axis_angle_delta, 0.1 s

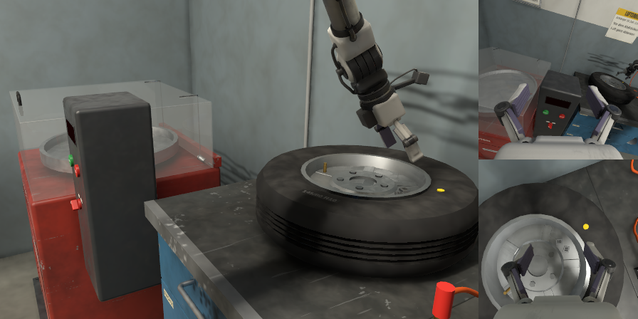R 616 -688 198, 23 -47 -85, -89 -45 0, 88. L 582 329 401, 77 -64 -7, -61 -76 19, 96. Camera -299 -595 471, 91 26 -32, 27 -96 0

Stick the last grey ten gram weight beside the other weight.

right position: -0.9 1.4 3.6; rotation: 0.62 0.74 -0.26 1.9; gripper: 9.6
left position: 0.0 0.0 0.0
